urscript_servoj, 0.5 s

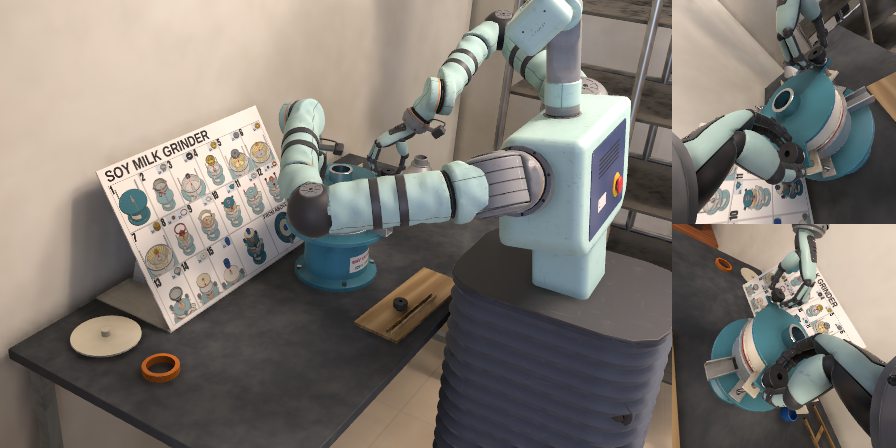R joints 110 59 -95 132 77 -67 97, 429 -56 266, 0 -2 -100, 86 51 -1, 33, tips 13 16 104, 20 62 105, 5 62 105. L joints 71 55 -48 101 112 -79 9, 520 102 265, 0 2 -100, -35 94 2, 34, tips 13 -16 105, 20 -62 105, 5 -63 106. Torso joints 216. Base. Camera -316 1410 978, 45 -76 -46, -85 -53 5
servoj([1.9145, 1.0362, -1.6596, 2.2954, 1.3368, -1.1724, 1.6990]) # right
rq_move(150) # right
set_thumb([0.013, 0.016, 0.104]) # right
set_index([0.020, 0.062, 0.105]) # right
set_middle([0.005, 0.062, 0.105]) # right
servoj([1.2421, 0.9533, -0.8426, 1.7594, 1.9468, -1.3805, 0.1621]) # left
rq_move(148) # left
set_thumb([0.013, -0.016, 0.105]) # left
set_index([0.020, -0.062, 0.105]) # left
set_middle([0.005, -0.063, 0.106]) # left
set_torso([0.216])
set_base([0.000, 0.000, 0.0000])

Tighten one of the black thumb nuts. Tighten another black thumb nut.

servoj([1.6912, 1.0880, -1.4567, 1.9987, 2.1747, -0.9171, -0.1895]) # right
rq_move(148) # right
set_thumb([0.014, 0.016, 0.104]) # right
set_middle([0.005, 0.063, 0.105]) # right
servoj([1.4111, 0.9684, -1.0828, 2.0202, 1.4585, -1.6641, 1.6840]) # left
rq_move(153) # left
set_thumb([0.013, -0.018, 0.105]) # left
set_index([0.020, -0.063, 0.105]) # left
set_middle([0.005, -0.062, 0.106]) # left
set_torso([0.215])
set_base([0.000, 0.000, 0.0002])
